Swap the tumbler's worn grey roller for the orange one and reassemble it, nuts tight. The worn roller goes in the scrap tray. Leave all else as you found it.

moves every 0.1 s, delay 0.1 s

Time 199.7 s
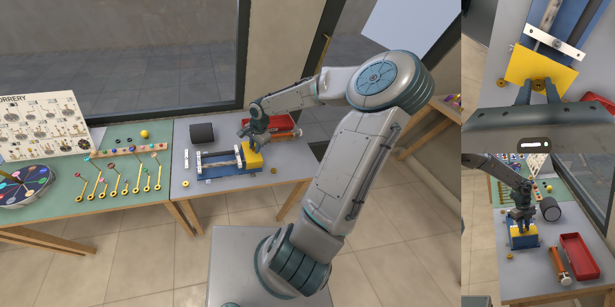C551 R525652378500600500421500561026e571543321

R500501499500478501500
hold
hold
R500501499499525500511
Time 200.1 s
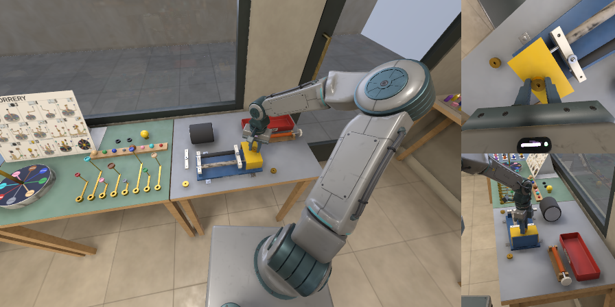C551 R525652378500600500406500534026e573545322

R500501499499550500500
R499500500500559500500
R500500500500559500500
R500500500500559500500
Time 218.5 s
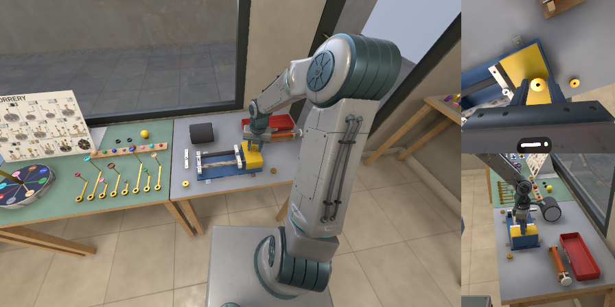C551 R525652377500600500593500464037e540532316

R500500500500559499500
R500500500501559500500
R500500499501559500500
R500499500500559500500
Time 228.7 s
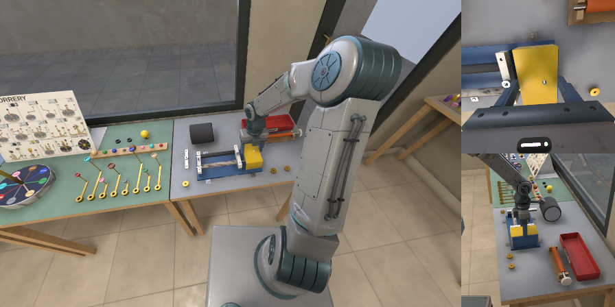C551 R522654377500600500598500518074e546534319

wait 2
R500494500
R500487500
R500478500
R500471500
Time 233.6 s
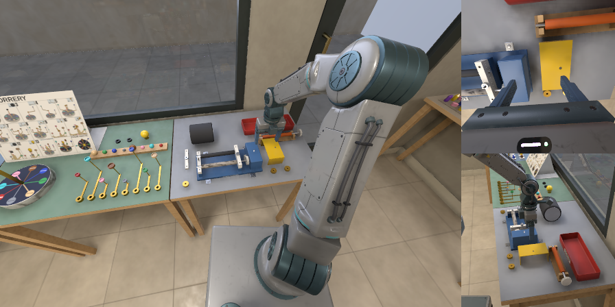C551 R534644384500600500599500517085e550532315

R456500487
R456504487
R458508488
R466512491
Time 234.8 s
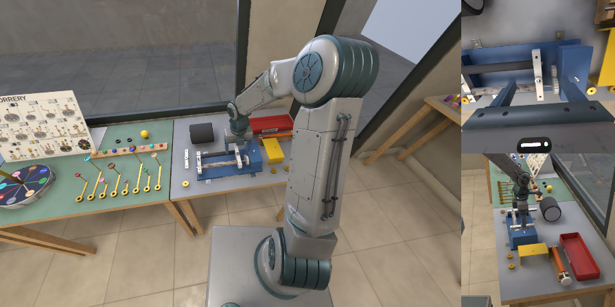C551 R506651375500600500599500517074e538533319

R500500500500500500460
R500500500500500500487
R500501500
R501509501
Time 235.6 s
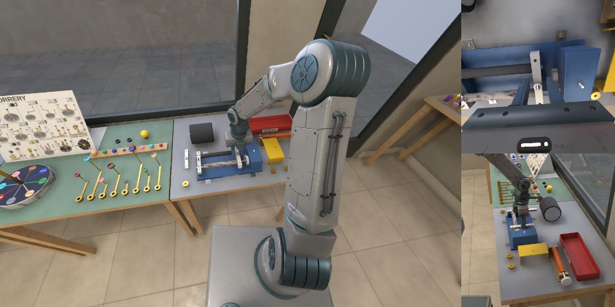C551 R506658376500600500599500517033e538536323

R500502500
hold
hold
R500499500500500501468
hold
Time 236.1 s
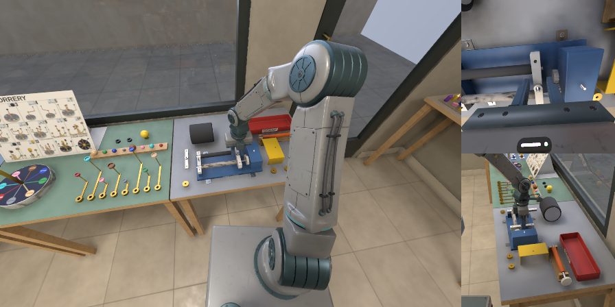C551 R506658376500600500599500517030e539537323

hold
hold
R500499500
R500494500
R500487500
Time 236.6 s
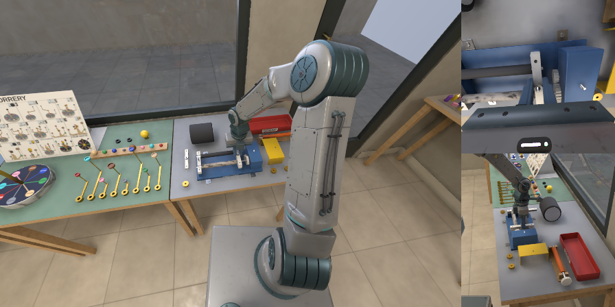C551 R506658376499600500599501517016e539536323

R500478500
R500471502
R497470514
R494473529
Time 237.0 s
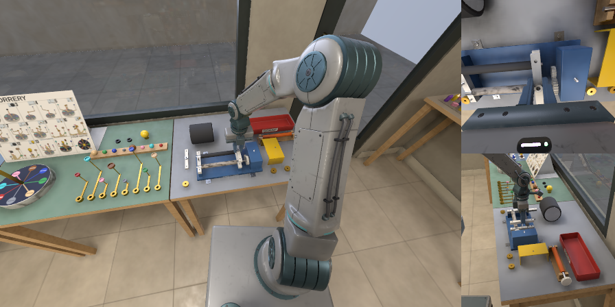C551 R506647377499600500599501517016e539533318

R491482539
R490491542
R490502543
R491512542
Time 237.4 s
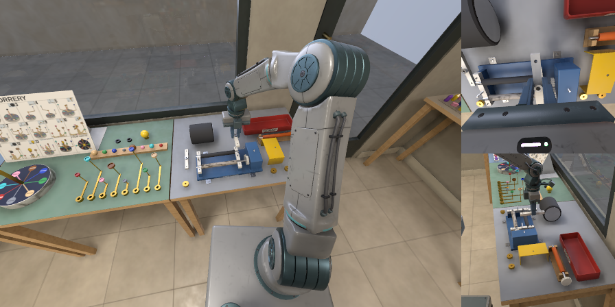C551 R502641394499600499599501517016e538540328

R492524535501499500500
R494534528
R495540520
R497542513
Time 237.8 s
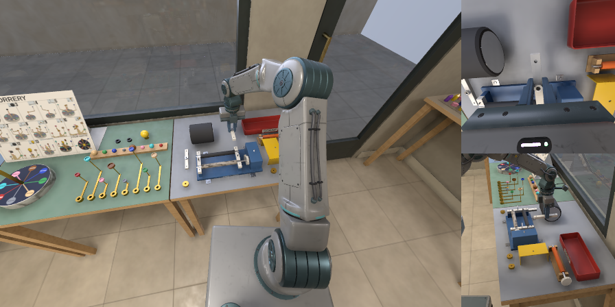C551 R499652408500600500598501518016e534553341

R498539506
R499534502e500519513
R500524501
R501515500
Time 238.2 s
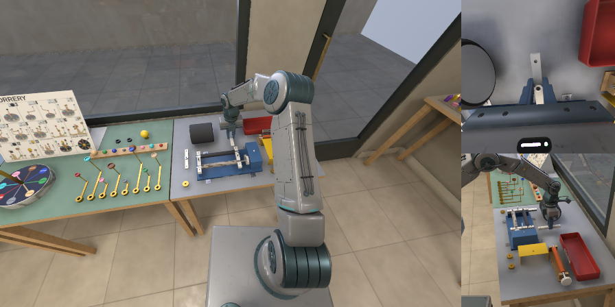C551 R498669411500600500598500518016e534562346

R500509499
R500506499
R500503500
hold
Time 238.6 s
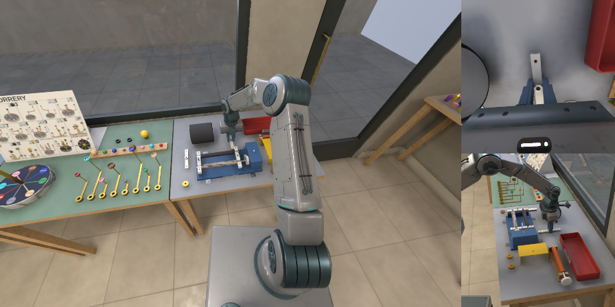C551 R498672411499600500598500518016e533563347

hold
R500500500
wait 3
R500500500500500500518
hold
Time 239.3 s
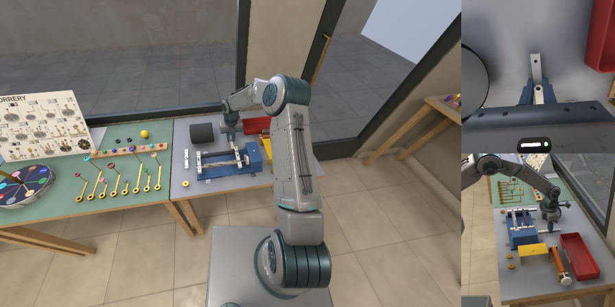C551 R498672411499600500598500518016e533563347

hold
hold
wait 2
R500497500
R500493500
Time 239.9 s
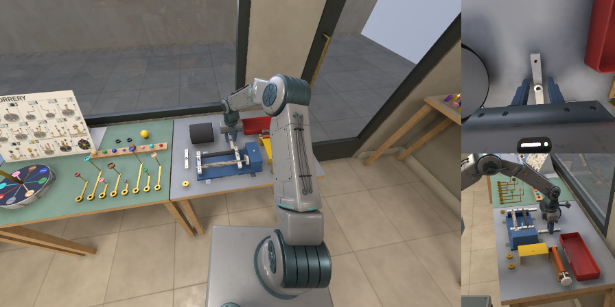C551 R498671411499600500598500518034e533562347

R500487500
R500481498500498500500
R498473488500488500500
R495469476500475500500
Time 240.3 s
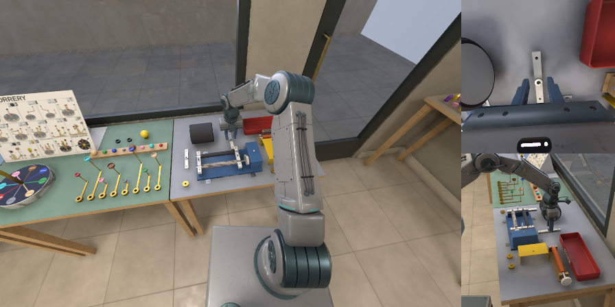C551 R498663408499600500597501525034e534557343

R493472464500463500500
R491479455500455500500
R489484451500452500500
R489488450500451500500e514480479
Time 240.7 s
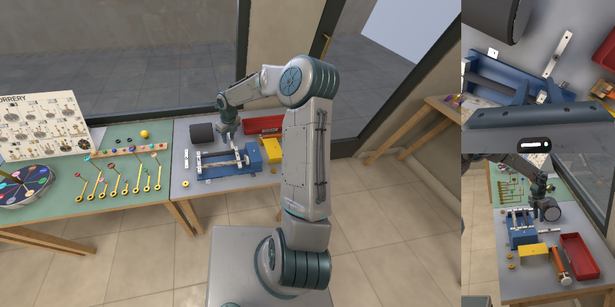C551 R494653390500600501563500578034e539545333

R489494449499451500500
R489499450499452500500
R490507455500459500500
R492515464500469500500
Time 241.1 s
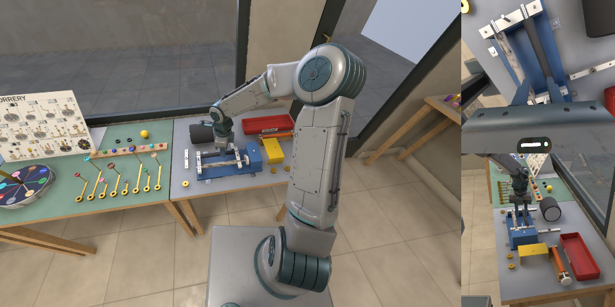C551 R489653369500600501498499600034e543539326

R496518479499483500500
R498518493499494500500
R500515500
R500510500
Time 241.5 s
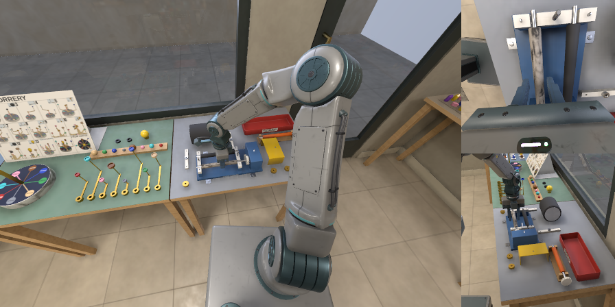C551 R488660364500600500482500598034e542541329

R500505500
hold
hold
hold
R500499500500500500466
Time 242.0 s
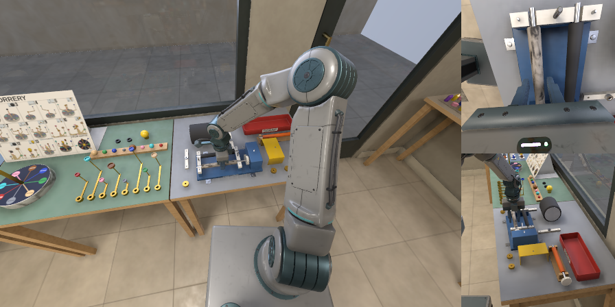C551 R488662364500600500482500598034e541542330

hold
hold
hold
R501498500
R501493500
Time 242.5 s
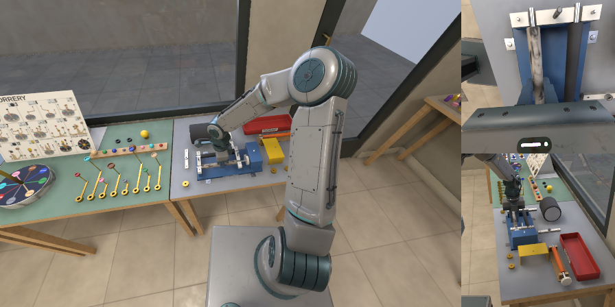C551 R488662364500600500482500598019e542542329

R500487500
R500481500
R500475500
R500468500
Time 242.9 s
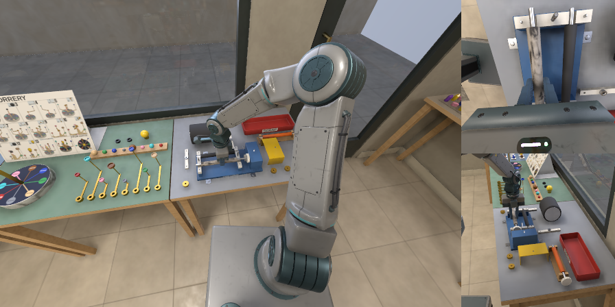C551 R488654364500600500482500598019e543538325

R507470509e512492487
R520480524e518500498
R530491536
R533497540
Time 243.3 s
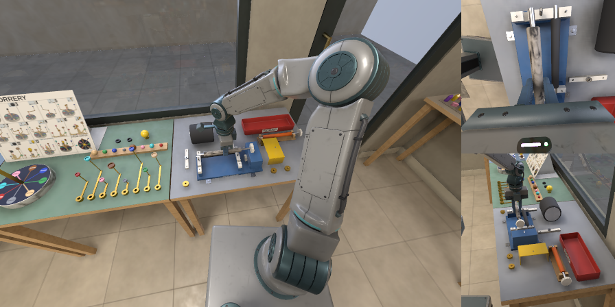C551 R495645373500600500482500598019e550537323

R533500541501501499500
R533502541
R533503540
R533503540500500499500
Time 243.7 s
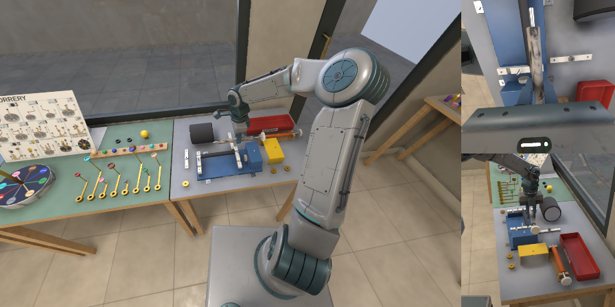C551 R510645391501600500483500599019e556544329

R533504540
R532505540501500499500
R533505540
R533505540501500499500e511527518
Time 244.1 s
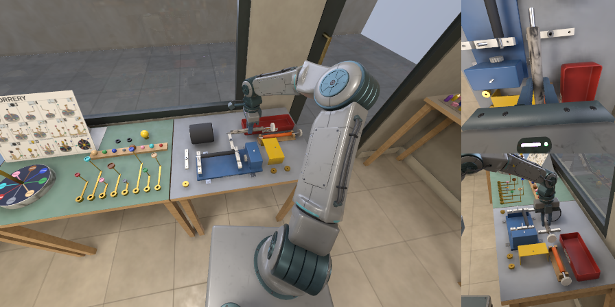C551 R524647408502600500483500599019e561553337

R533506540
R532507540
R531507540501500499500
R532509540
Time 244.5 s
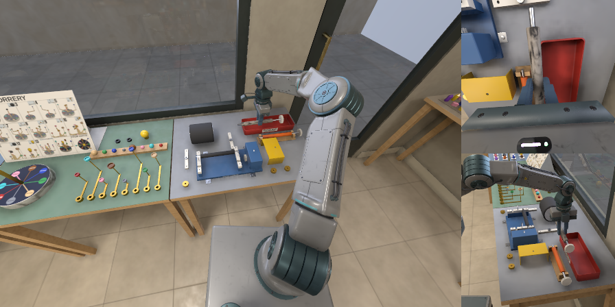C551 R539650426503600500483500599019e563567345

R529511536
R523512528500500499500
R513511518
R505509508501500499500
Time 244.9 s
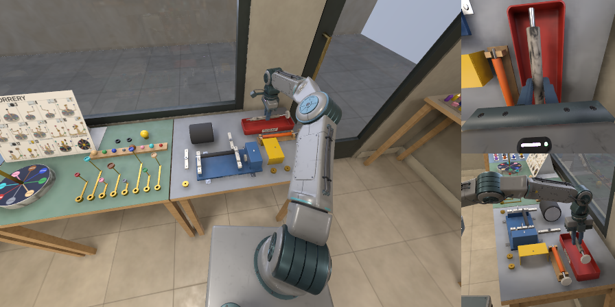C551 R549655438503600500483501599019e561581352

R501505502
hold
hold
hold
hold
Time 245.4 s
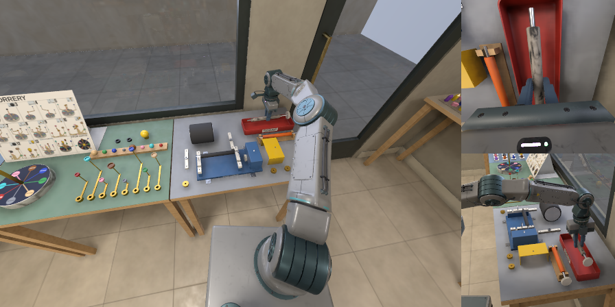C551 R549657439504600501483500599019e561582353

hold
R499509499
R499519499
R500524500
R500522500
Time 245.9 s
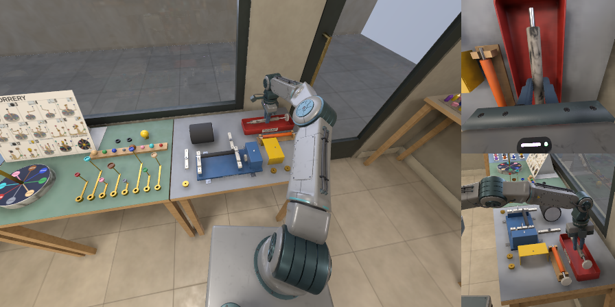C551 R549664439504600501483500599019e561584354

R500518499
R500513500
R500509500
R499506500
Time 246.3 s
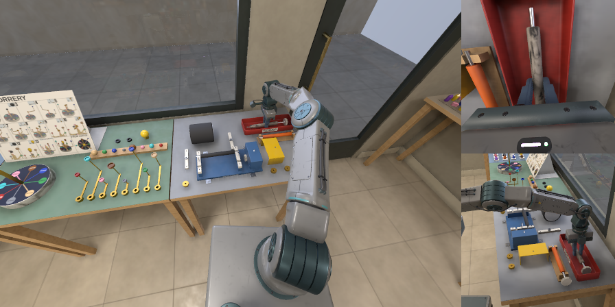C551 R549670439504600501483500599019e561587355

hold
R500506500
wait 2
R500504500499501500515
R500502500
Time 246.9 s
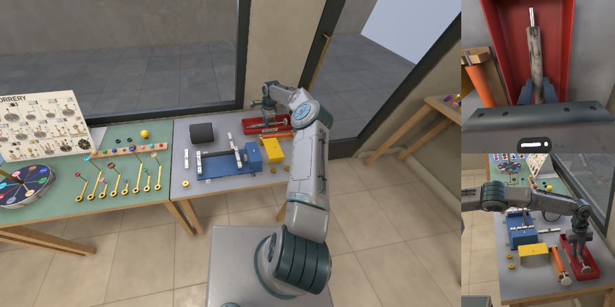C551 R549670439504600501483500599021e561588355

R500501499500500500500
hold
R500498500
hold
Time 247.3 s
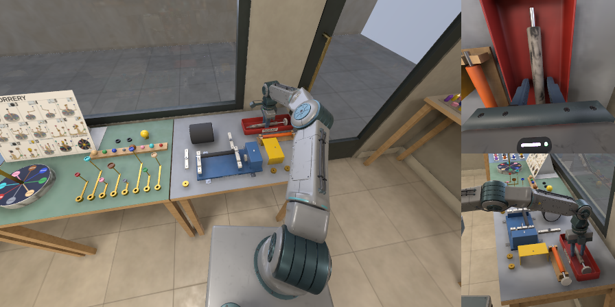C551 R549670439504600501483500599034e561587355

hold
hold
R500493500
R500486500
R500478500
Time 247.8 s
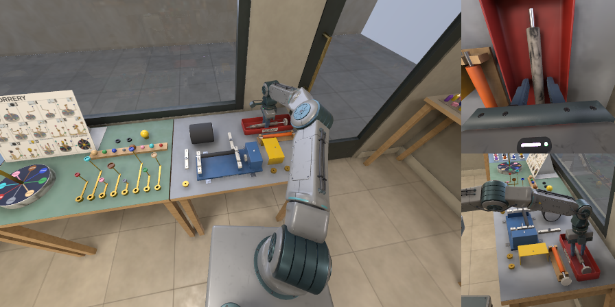C551 R549668439504600501483500599034e561586354

R502474497
R509475484500500501500e518475485
R517482469
R523490460500500502500
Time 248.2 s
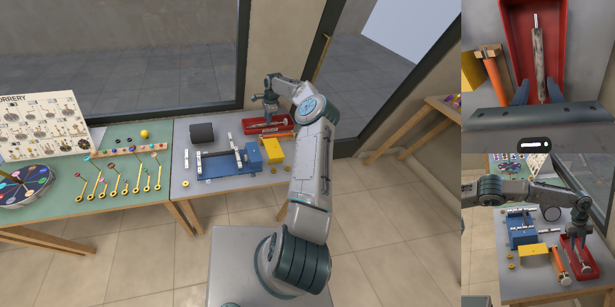C551 R551658434503600501483500599034e568575348

R521497459499500503500
R518504465
R514508474499499502500
R507510485
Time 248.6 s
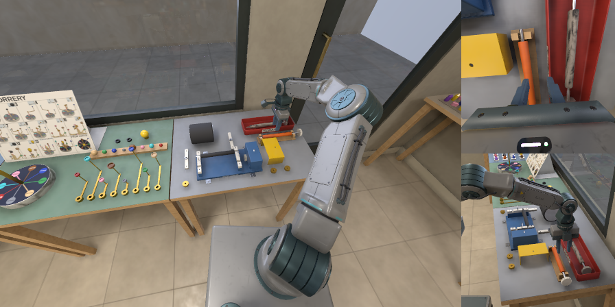C551 R560657418501600500483500599034e578565338

R502509495
R500506500
hold
hold
